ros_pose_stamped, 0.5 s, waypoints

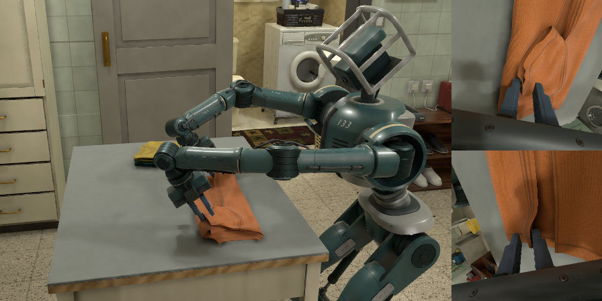R 454 -194 32, -61 -2 -79, 79 2 -61, 18. L 535 115 40, -49 -2 -87, -87 -2 49, 20. Base. Camera 724 1343 709, -18 -92 -36, -98 19 1
right_pose: {position: {x: 0.4539, y: -0.1938, z: 0.0315}, orientation: {x: -0.661, y: -0.677, z: 0.232, w: 0.226}}
right_gripper: {position: 0.0178}
left_pose: {position: {x: 0.5352, y: 0.1152, z: 0.0401}, orientation: {x: 0.693, y: -0.675, z: -0.174, w: 0.185}}
left_gripper: {position: 0.0201}
base: {forward: 0.0000, left: 0.0000, turn_left: 0.000}

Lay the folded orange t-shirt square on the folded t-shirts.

right_pose: {position: {x: 0.4800, y: -0.1928, z: 0.0414}, orientation: {x: -0.669, y: -0.688, z: 0.202, w: 0.194}}
right_gripper: {position: 0.0208}
left_pose: {position: {x: 0.5569, y: 0.1157, z: 0.0491}, orientation: {x: 0.703, y: -0.684, z: -0.134, w: 0.144}}
left_gripper: {position: 0.0231}
